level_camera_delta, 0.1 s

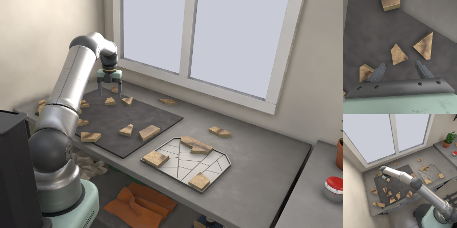R -260 622 1363, 0 100 0, 100 0 -6, 83. Base. Camera 685, 3 46 89, 100 -6 0

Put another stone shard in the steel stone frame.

R501502500 B500500500
